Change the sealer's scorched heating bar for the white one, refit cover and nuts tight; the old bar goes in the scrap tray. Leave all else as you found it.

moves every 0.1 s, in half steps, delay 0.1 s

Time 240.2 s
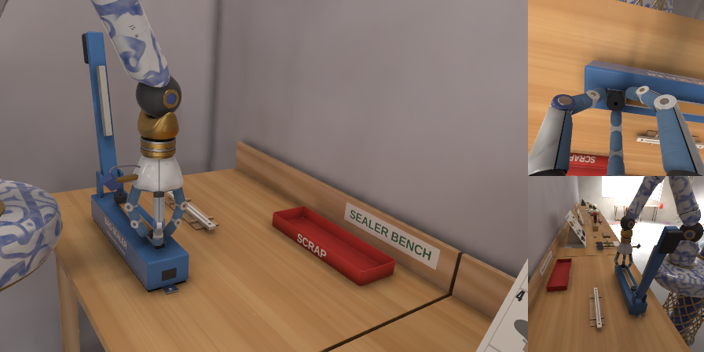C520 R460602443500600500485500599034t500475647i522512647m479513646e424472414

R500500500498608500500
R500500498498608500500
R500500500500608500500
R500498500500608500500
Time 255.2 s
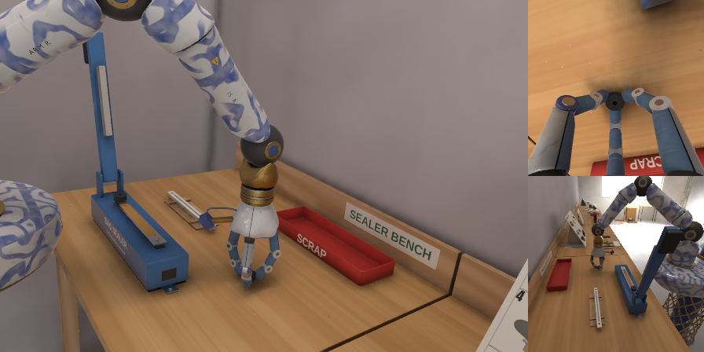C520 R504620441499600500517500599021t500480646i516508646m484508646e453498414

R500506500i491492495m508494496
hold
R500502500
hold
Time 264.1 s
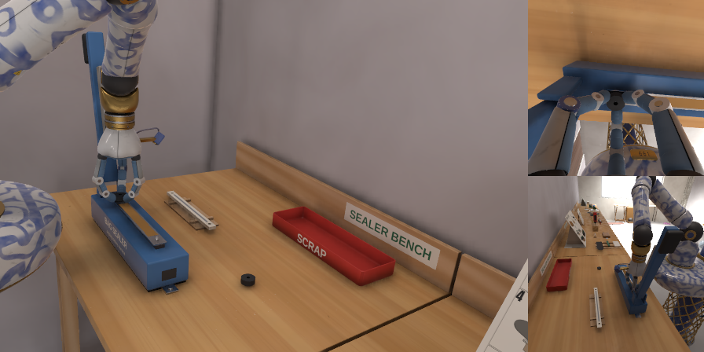C520 R431602484500600499517500402020t500482646i514510646m484511646e449493420

hold
hold
hold
R500500500500500500500
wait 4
R498500502500504500500t500508496i491491494m510494495
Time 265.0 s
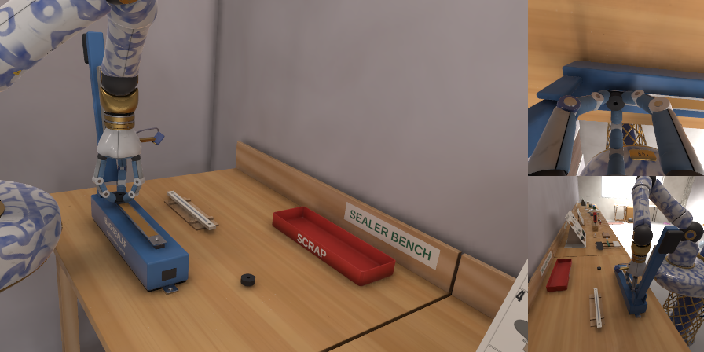C520 R431602484500600500518500402020t500482646i514510646m484510646e449493420

R498498504500514500500t500501500i499499500m501499500
R498498504500550500500t500499500i501500500m499500500
R498496502500588500500t500498500i501500500m498500500
R498496502500606500500t500498499i501501499
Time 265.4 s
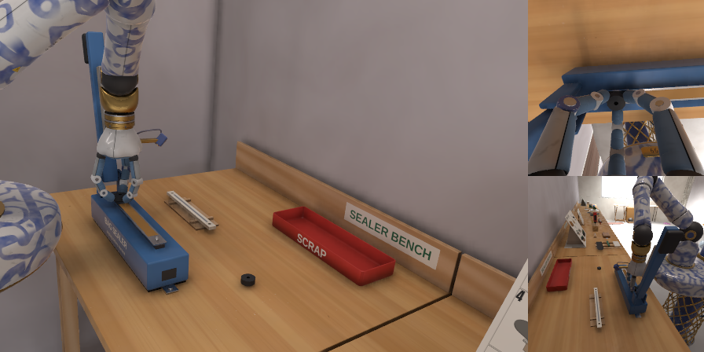C520 R431602484500600500492500400024t500480647i516511647m483513647e448492421

R500496500500610500500t500497500i501501499m498500499
R500498500500610500500t500497500i501502499m498501500
R498500500500610500500i500502499
R500500500498610500500e467476521
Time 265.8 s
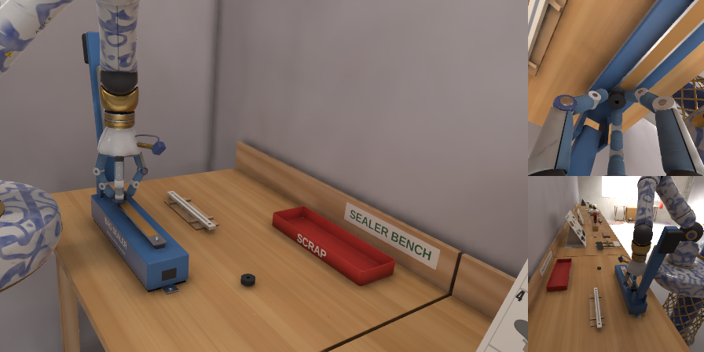C520 R431602485500600500421500439029t500477646i519512646m481512646e440484425

R500498500498610500500t500499500i502501500m499500500
R500498500500610498500
R500500500500610498500t500499500i502500500m499500500
R500500500498610500500i501499500m499500500
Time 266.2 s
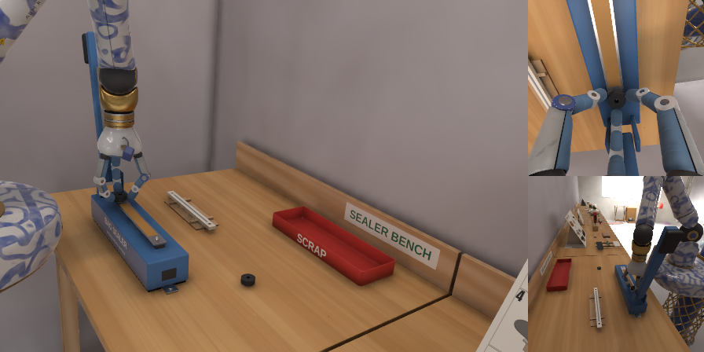C520 R431602485500600500401500517032t500476646i520514646m480513646e432478430

R500500500498610500500i501499500
R500500500500610500500
R500498498500610500500
R500498498500608500500m499500500e477490515
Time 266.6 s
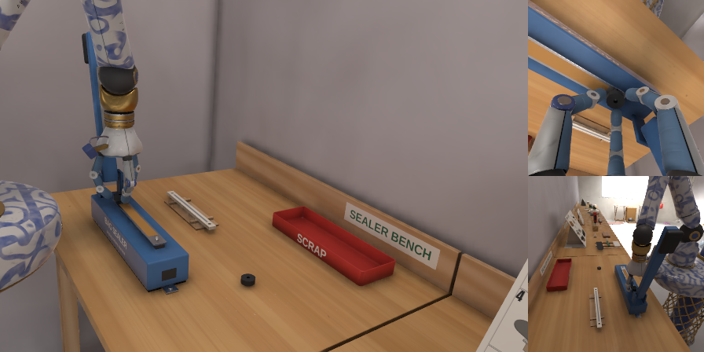C520 R431602485500600500446500584032t500476646i521513646m479513646e424475435

R500500500500610500500
R500502500498610500500
R500502500498608500500t500499500
R500502500500608498500
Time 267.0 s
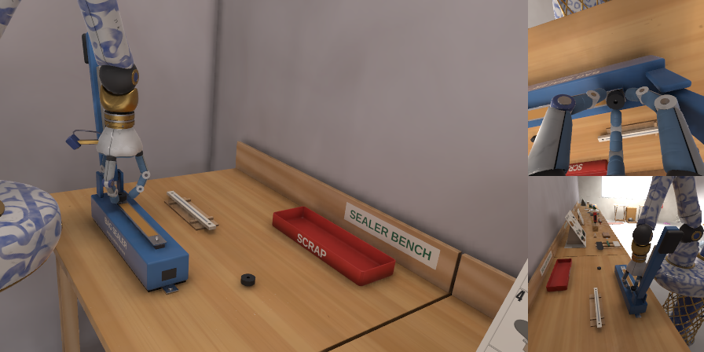C520 R431602484500600500526500597033t500476646i521512646m479513646e419473439

R500502500500602498500
R500502500500564500500
R502500502500524500500m500500501
hold
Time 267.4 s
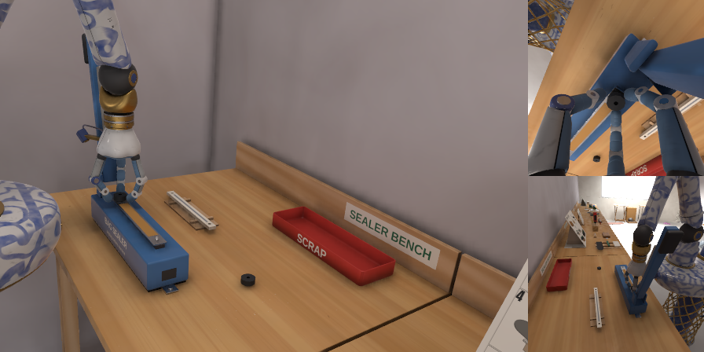C520 R431602484500600500576500565033t500475646i521511646m479513646e414472442

Ri502502501
Rt500502501i499500501m502498500
R500500500500496500500t500504500i497498500m505497499
R498500500500494500500t500505500i496497500m505497500
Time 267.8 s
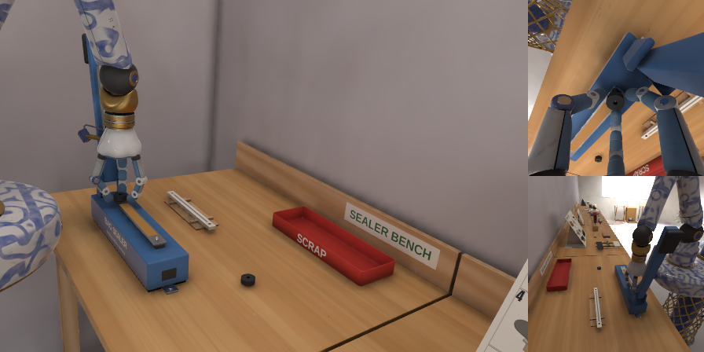C520 R431602485500600500576500565032t500476647i521513647m479512647e414472442

Rt500505500i495497500m505497500
R500500498500496500500t500505500i496497500m500501500
R500500500500492500500t500499500i496497500m500500499
R500500500500484500500t500502499i497498499m504497498
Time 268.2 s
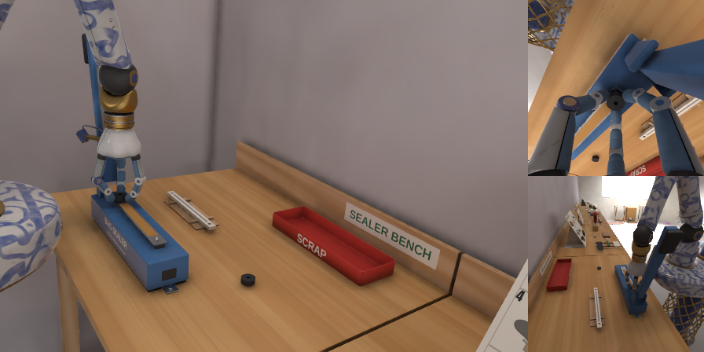C520 R431602484500600500573500568024t500480647i517510647m482511647e414472442

R500500500500450500500t500505498i494496497m509494497
R500500498500412500500t500508497i493495496m511494496
R500500498500394500500i493494496
R500500498500392502500t500508497i492493495m511495495e531508479
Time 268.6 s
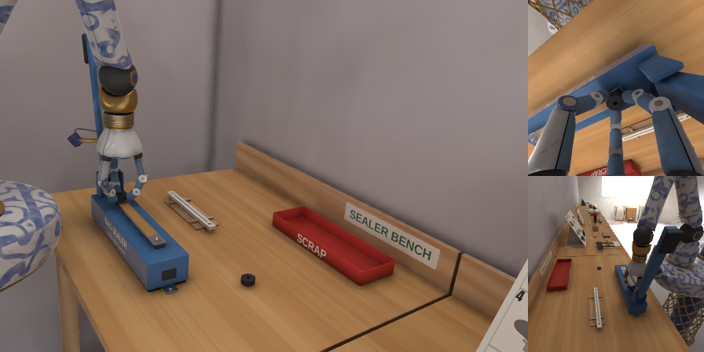C520 R431602484500600500534500594022t500480647i515510647m483509647e416472441

R500500498500392502500t500509496i491493494m511494494
R500500500500392500500i490492494m512493494
R500500500500392500500m511493495
R500498500500392500500
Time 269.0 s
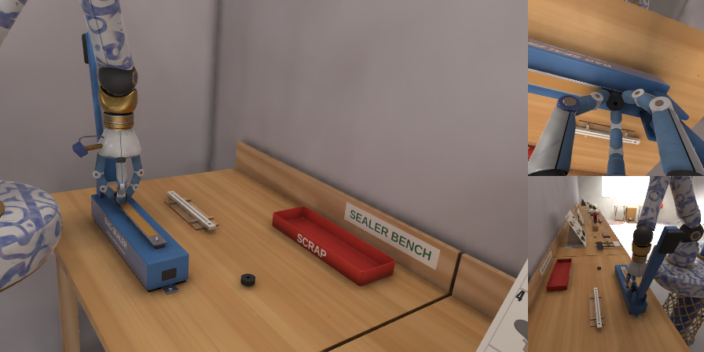C520 R431602484500600500455500589021t500481646i515510646m484510646e422474437

R500498500500392502500e537516475
R502500500500390502500
R502500500502392500500
R500500500502392500500
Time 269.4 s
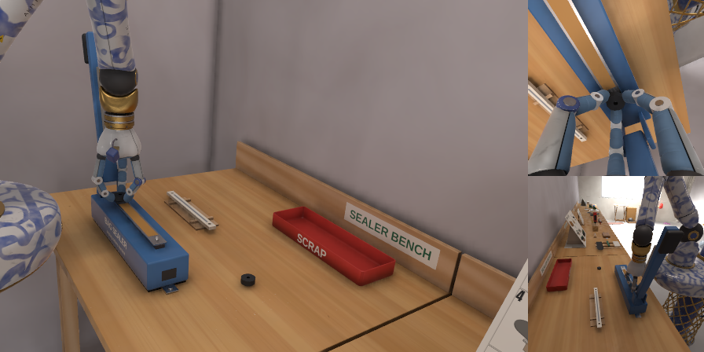C520 R431602484500600500407500537021t500481646i515510646m484510647e430477432

R500500500500392500500
R500498500500392500500
R500500502500392500500
R500500502500392502500
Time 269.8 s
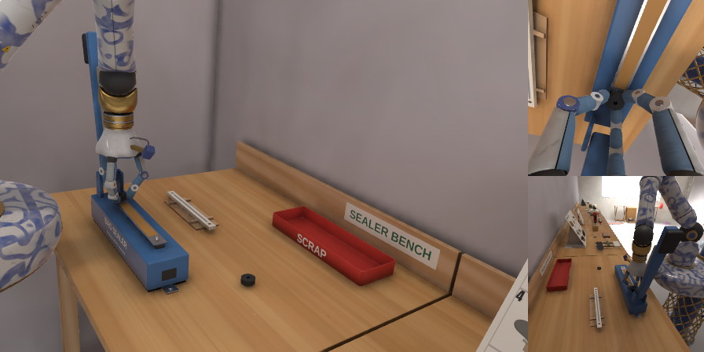C520 R431602484500600500414500449021t500481646i515510646m484510647e437482427

R500498502500392502500e541536474
R500500502502390500500
R500500500502390500500i490491494
R498500500500400500500
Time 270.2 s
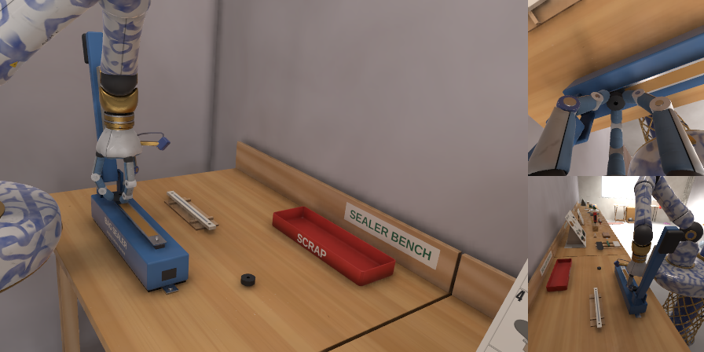C520 R431602484500600500479500402021t500481646i515510646m484510647e445489422

R498500502500438500500
R498500502500476500500
hold
hold
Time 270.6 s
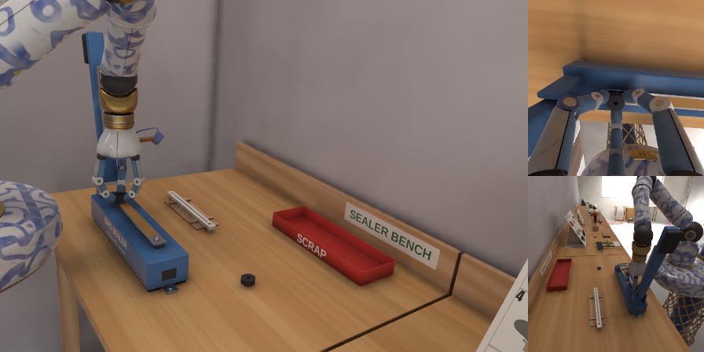C520 R431602484500600500518500402021t500481646i516510646m484510647e449493420

R500500500500500500500
hold
hold
hold
R500500500500500500500
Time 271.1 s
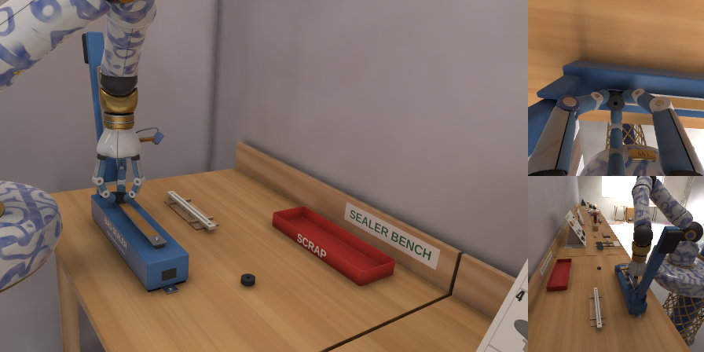C520 R431602484500600500519500402021t500481646i516510646m484510647e449493420

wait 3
Rm509492495
R500500502500504500500t500504499i495496498m505496498
R498498502500514500500t500499500i500501500m500501500
R498498502500550500500i501501500m499501500
R498498500500588500500t500498500i501501500m498500500
